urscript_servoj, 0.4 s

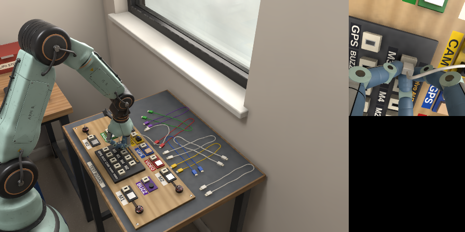R joints 7 16 122 18 33 14, 376 -11 48, 1 15 -99, 81 -58 -8, 3, tips 0 -13 146, 3 11 144, -4 0 140. Torso joints 228. Base. Camera -279 -744 934, 64 46 -61, 58 -81 0
servoj([0.1198, 0.2857, 2.1340, 0.3058, 0.5829, 0.2520])
rq_move(250)
set_thumb([0.000, -0.013, 0.146])
set_index([0.003, 0.011, 0.144])
set_middle([-0.004, 0.000, 0.140])
set_torso([0.228])
set_base([0.000, 0.000, 0.0000])

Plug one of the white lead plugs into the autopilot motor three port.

servoj([0.1019, 0.2495, 2.2254, 0.3461, 0.4153, 0.2084])
rq_move(255)
set_thumb([0.000, 0.003, 0.137])
set_index([-0.009, -0.005, 0.133])
set_middle([0.005, -0.003, 0.135])
